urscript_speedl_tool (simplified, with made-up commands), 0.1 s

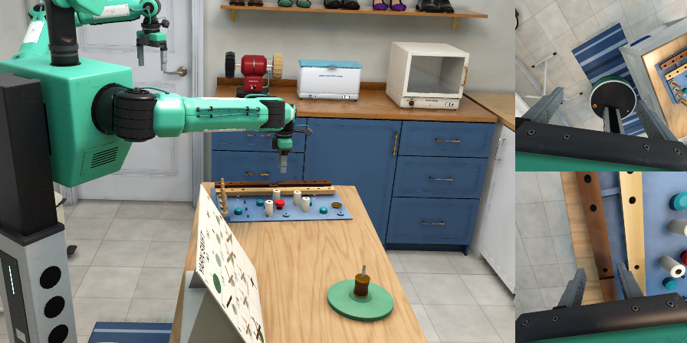R 118 726 1882, 1 100 0, 12 0 -99, 47. L -379 387 2017, 0 100 0, 80 0 -60, 110. Base. Camera 818, 1 37 93, 100 -4 0

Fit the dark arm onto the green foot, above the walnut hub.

right: speedl(in_tool([0.000, -0.003, 0.022, 0.00, 0.00, 0.00]), a=5)
right: rq_move(145)
left: speedl(in_tool([0.000, 0.000, 0.000, 0.00, 0.00, 0.00]), a=5)
left: rq_move(0)
set_base([0.000, 0.000, 0.00])
